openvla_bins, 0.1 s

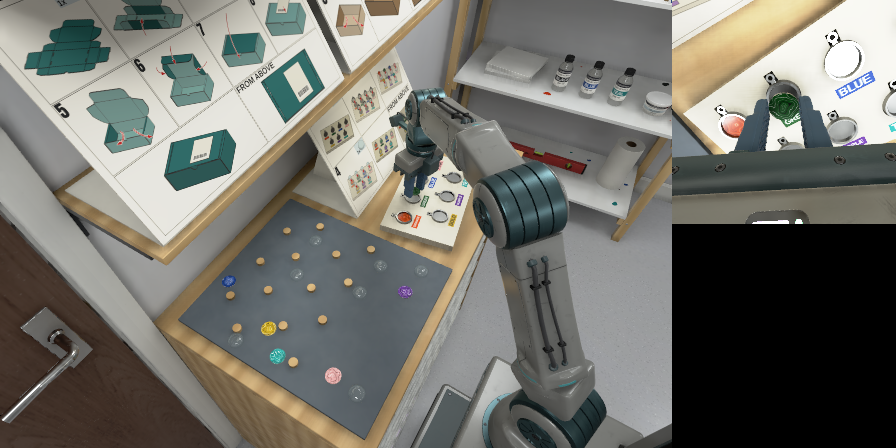R 187 -86 999, 3 65 76, 78 -49 39, 29. Base. Camera 763, -4 -65 -76

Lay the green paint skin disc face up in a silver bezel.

128 129 130 128 128 128 53 128 128 128
